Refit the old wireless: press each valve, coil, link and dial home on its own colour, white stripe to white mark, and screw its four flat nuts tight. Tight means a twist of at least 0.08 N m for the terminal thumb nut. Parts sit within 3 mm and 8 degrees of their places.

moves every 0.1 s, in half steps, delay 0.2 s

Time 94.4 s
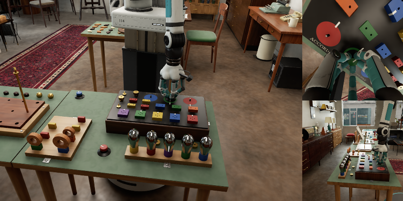C532 R531635479501600499403501524020t500482645i517495645m511515645r489515645l483494645e518474507

R499530503
hold
hold
R499520503
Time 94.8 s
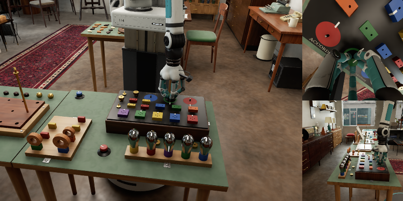C532 R531635479501600498403501525020t500483645i517495645m511515645r489515645l483495645e518475507

R499512503
R499504503502500499500
R499500503
R499496503
R499494503
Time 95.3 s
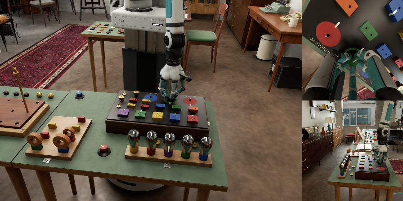C532 R531635479501600499403501525020t500483645i517495645m511515645r489515645l483495645e518474507

hold
hold
R499494503500502500500t500510495i486504492m491488492r509488492l514504492
Rt500501500i499500500m500499500r500499500l501500500
Rt500499500i501500500m500501500r500501500l499500500
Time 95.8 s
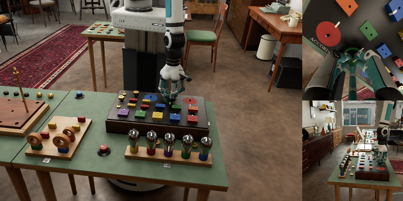C532 R531634479501600499403501525021t500482645i517495645m511515646r489515645l483495645e518474507

R499492503
R496478500500498500500t500500499i500500499m500500499r500500499l500500499
R490462493t500499499i500500499m500500499r499500499l499500499
R474458476t500495500i504499500m503504500r497504500l495498500
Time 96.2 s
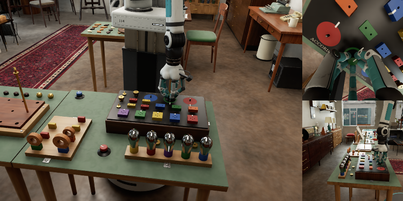C532 R531633479501600500403501525025t500480646i519494646m512517646r489517646l481494646e517473508

R454464455t500492501i507498501m505506501r495506501l492497501
R435476432t500493501i507497501
R424490420t500495501i505498501m503504501r497504501
R417500414
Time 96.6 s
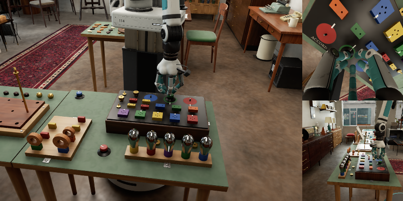C532 R524625472501600500403501525034t500475646i523493646m515520646r486520646l476492646e509469509

R416506412i502499500l499499500
R417508414t500499500
R417508416i501500500l499500500
R417508414
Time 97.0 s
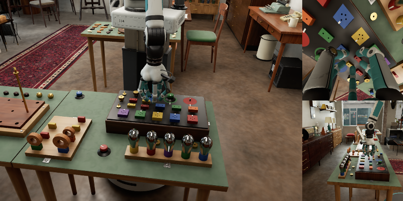C532 R506626452501600500403501525041t500472647i527491646m517523647r484523646l473491646e497475501

R418510413
R418512413499500503500
R419514415
R422518421
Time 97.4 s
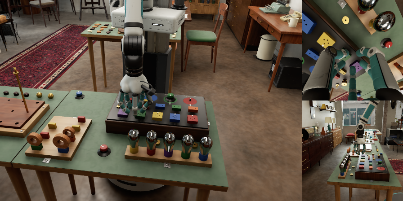C532 R488628433501600500403501525041t500471646i527491646m517523647r484523646l473491646e488485493

R429524426
R440530439
R453534453
R470536472
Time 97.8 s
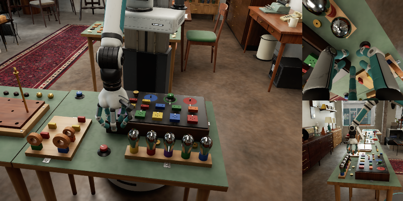C532 R472633416500600501403500525041t500471646i527491646m517523647r484523646l473491646e480499486

R485532487
R494518496
hold
hold
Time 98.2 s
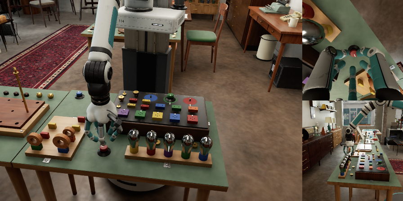C532 R467641410500600500403500525041t500471646i527491646m517523647r484523646l473491646e478508483

hold
hold
R497512503
R496528506
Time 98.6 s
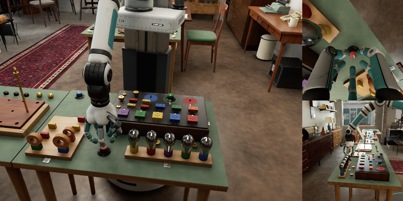C532 R466641410500600500403500525041t500471646i527491646m517523647r484523646l473491646e478508483

R494538507
R495538504
R496530502
R499520503
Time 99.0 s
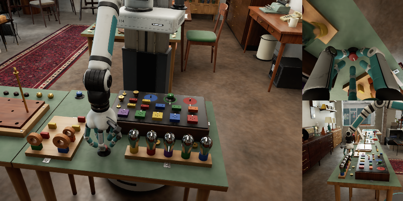C532 R466648411500600500403500525041t500471646i527491646m517523647r484523646l473491646e477513482

R499508503
hold
hold
Rt500501500i499500500m499498500r500499500l501500500
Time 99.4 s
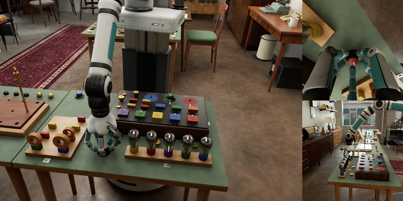C532 R466651411500600500403500525041t500471646i527491646m517523647r484523646l473491646e477516481

R496498502t500505500i496501500m497496500r503496500l504501500
Rt500508500i493502500m495493500r505493500l508502500
Rt500511500i490503500m493491500r506491500l510503500
Rt500511500i489503500m493491500r507490500l511504500
Rt500505500i490503500m496495499r503496500l505502500
Rt500502499i499500499m498497498r501498499l501501499
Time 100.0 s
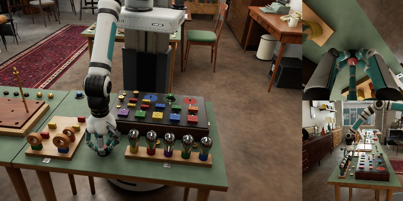C532 R465651411500600500403500525025t500480647i520493647m512516647r488517647l480493647e477516481

Rt500509494i490504493m491488491r508489492l512504492
Rt500517489i480507485m485479484r515480484l523507485
R499496503t500523486i472509480m481474478r519474478l529509479
R499480503t500522487l528509481
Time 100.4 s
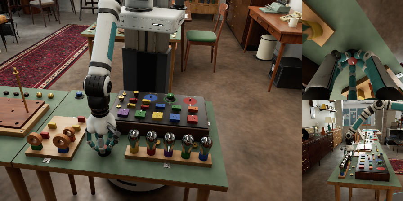C532 R465651411500600500403500525022t500481647i518494646m511515647r489515647l482494646e477516481

R501460502i474509482r518475480
R508438508500496500500
R516426517500492500500
R533424529500484500500
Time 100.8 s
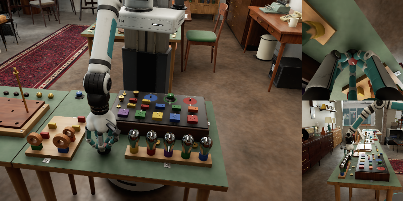C532 R466646411500600500403500524020t500482646i517494646m511515647r489515646l483495646e477509483

R552432543500472500500
R572446556502456499500
R583460566502442499500
R590474572500434500500
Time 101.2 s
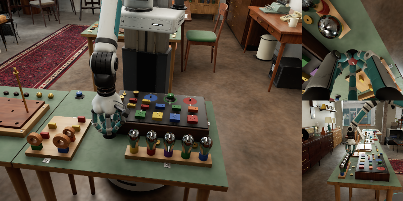C532 R475631418500600499400500508020t500482646i517495646m511515647r489515646l483495646e483492489

R593484573500428500500
R594490575502426499500
R591492574502426499500
R593494573502426499500
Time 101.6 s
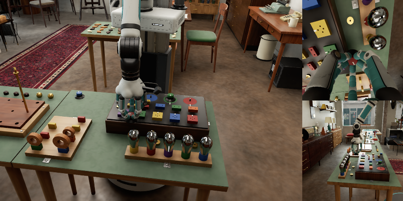C532 R495626433499600499409499458020t500482646i517494646m511514647r489515646l483495646e494481496

R594494575502426499500
R594492575500426500500
R593492573499428498500
R593492573501430497500
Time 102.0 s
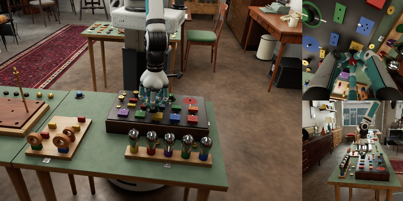C532 R516625448499600500446500416020t500482646i517494646m511514647r489515646l483495646e506475502

R591494574502432499500
R588496571502444499500
R581498565500460500500
R568500555499474498500
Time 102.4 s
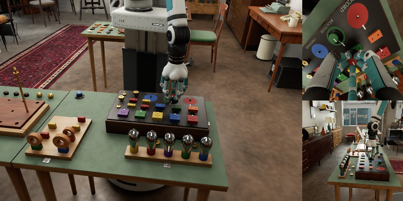C532 R536624464499600500495500400020t500482646i517494646m511514647r489515646l483495646e518472510

R557502545501484497500
R541508534
R528512525502498499500
R513508514m480475479r517475479l527507482
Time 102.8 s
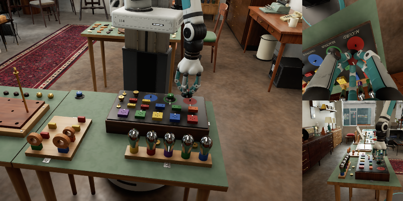C532 R551625475500600500513500401020t500482646i517494646m511514647r489515646l483495646e525471514

hold
hold
hold
R498510501
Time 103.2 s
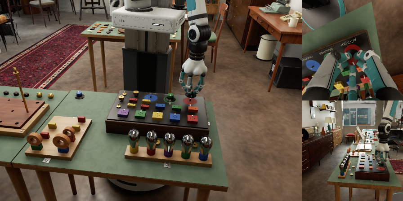C532 R553626477500600500513500401020t500482646i517495646m510515647r489515646l483494646e527472514

R499524498500502500500
R497528499
R498520501
R499510503
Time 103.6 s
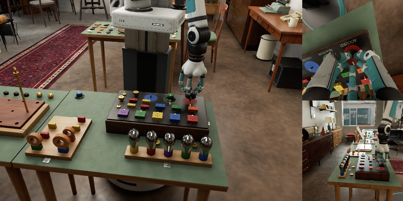C532 R553630477500600501512501401020t500482646i517495646m510515647r489515646l483494646e528475512

R499502503
hold
hold
R499502503t500521487m481475479l527509482
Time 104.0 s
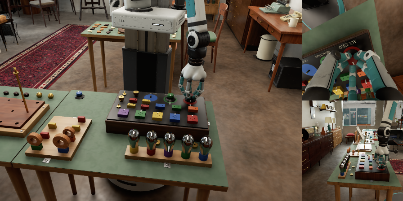C532 R553632477500600500512500401020t500482646i517495646m510515647r489515646l483494646e529476511

R499506503
R499512503
R499516503
R499518503
R499524503
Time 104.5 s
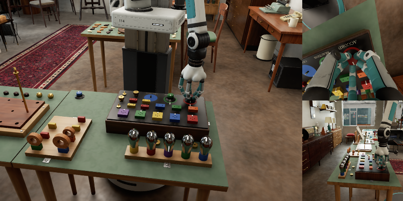C532 R553634477500600500512500401020t500482646i517494646m510514647r489514646l482494646e530478510

R499528503m482475479r518476480l528509481
R499532503
hold
hold
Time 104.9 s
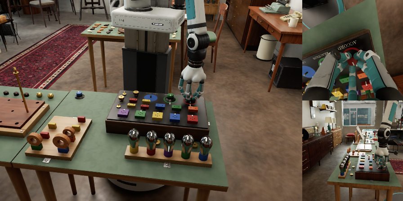C532 R553634476500600500512500401020t500482646i517494645m510514646r489514646l482494646e530479510

R497522503
R497512503
R497506503
R497500503
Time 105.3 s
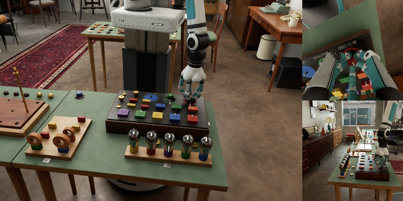C532 R553634476500600500512500401020t500482646i517494645m510514646r489514646l482494646e530478510

R499496503
R499494503
hold
hold
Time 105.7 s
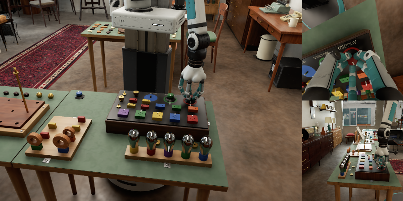C532 R553634476500600500512500401020t500482646i517494646m510514647r489514646l482494646e530478510

R499494503500502500500t500511495i486505492m490486491r510487492l515505492
Rt500501500i499500500m500499500r500499500l501500500
Rt500499500i501500500m500501500r499500500l499500500
R497494503r500500499
R493478505t500500499i500500499m500500499r500500499l500500499
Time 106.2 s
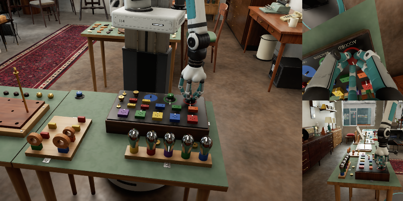C532 R553634476500600501511501401024t500480647i518494647m511516648r488516647l481493647e529478511

R485462506t500499499i500500499m500500499r500500499l500500499
R459458511t500495500i504499500m502503499r497504500l496498500
R431464517500502500500t500491500i509497500m506508499r495507500l492497500
R406474524500504500500i508497501m505507500
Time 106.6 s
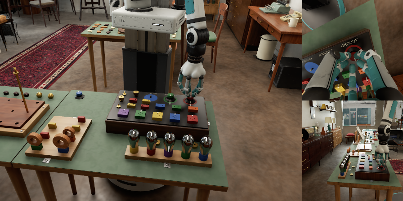C532 R549627478500600500511500401025t500479646i519494646m512516647r488516646l480493646e525472514

R388486527500506500500m504505500r497505500
R379498529500510500500
R379504529498512501500
R382506530499512503500i501500500
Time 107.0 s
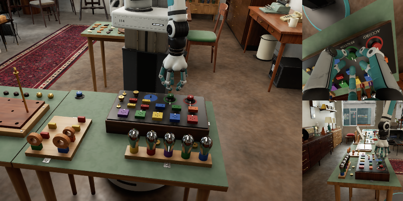C532 R526624483501600500507500400041t500471646i527491646m517523646r483523646l473491646e512465515

R382506530501514502500
R380506531500514500500
R379508529500514500500
R379508529499514503500
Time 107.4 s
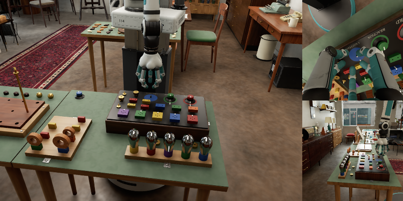C532 R501626489501600500497500400042t500471646i527491646m517523646r483523646l473491646e497464513

R380508531499514503500
R380508531501514502500
R379508529500514500500
R379506527500514500500
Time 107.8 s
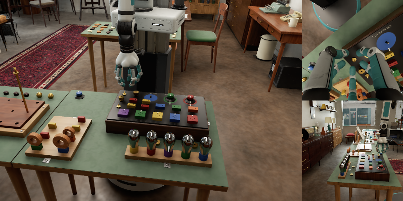C532 R475627495500600500486500401042t500471646i527491646m517523646r483523646l473491646e479465513

R377506528501514502500
R378510530501512502500
R379512529499510503500
R385516526499510503500
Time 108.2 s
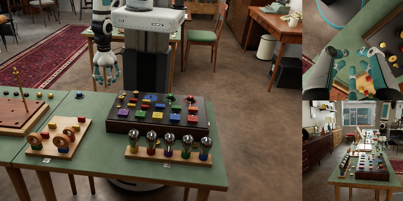C532 R449629501501600500476500403042t500471646i527491646m517523646r483523646l473491646e459467518

R394522527500508500500
R411530521
R430534515501502502500
R456536510
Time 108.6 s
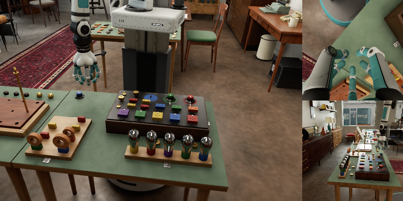C532 R427634507501600500471500404042t500471646i527491646m517523646r483523646l473491646e444472523

R476534506
R491520504
hold
hold
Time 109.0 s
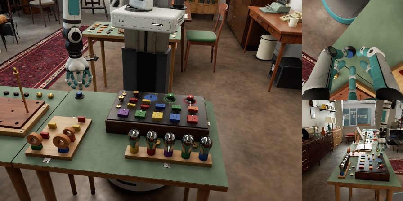C532 R420641508501600500471500404042t500471646i527491646m517523646r483523646l473491646e437479522

hold
hold
hold
R502498499
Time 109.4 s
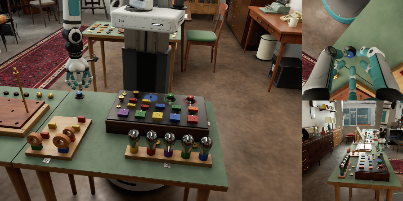C532 R420641508500600500471500404042t500471646i527491646m517523646r483523646l473491646e437479522

hold
hold
hold
R494510507
R487524510
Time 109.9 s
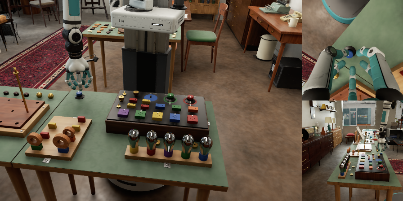C532 R421641508500600500471500404042t500471646i527491646m517523646r483523646l473491646e437479522

R486536508
R492540506
R497534503
R501524502
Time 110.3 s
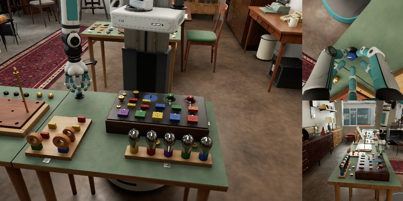C532 R418648509500600500471500404042t500471646i527491646m517523646r483523646l473491646e432485521

R503512501
hold
hold
R499498503t500501500i499500500m499499500r501499500l501501500
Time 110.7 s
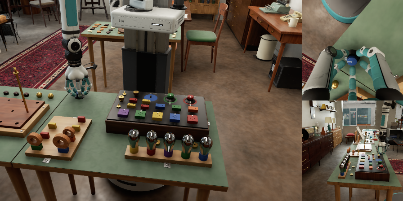C532 R418652509500600500471500404042t500471646i527491646m517523646r483523646l473491646e431488520

R500498504t500505500i495502500m497496500r503496500l504502500
R500498504t500508500i492503500m495493500r505493500l507503500
Rt500510500i490503500m494491500r506491500l510503500
Rt500511500i489504500m493490500r507490500l511503500
Rt500502499i496501498m498497498r502497498l503501498
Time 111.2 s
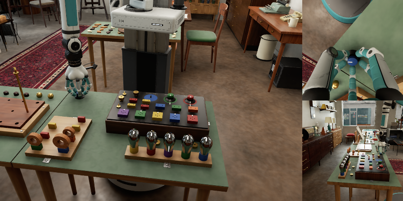C532 R418651510500600500471500404031t500477646i523493647m514519647r486519647l477493646e431488520

Rt500508495i488504492m492490492r508490492l511504493
Rt500515490i478507484m486481484r514481484l521507485
Rt500519488i473509481m483477481r517478481l526509482
R501494502i475508483m485478483
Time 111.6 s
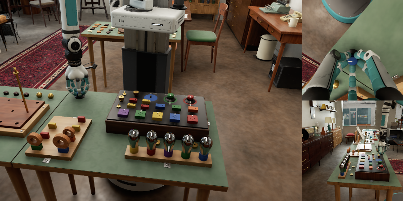C532 R418651510500600500471500404022t500481646i518494646m511515646r488515646l482494646e431488520

R501480502m485479483
R503462501r516479483
R508440499498496501500
R522426495500488500500
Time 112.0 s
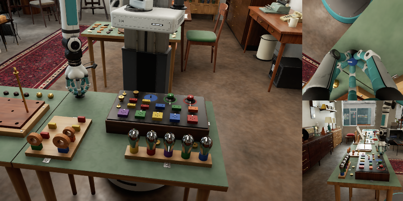C532 R418649510500600500471500404020t500482645i517495645m511515645r489515645l482494645e433485521

R543424488500474500500
R561434484500460500500
R564456483500454500500
R559474485500454500500
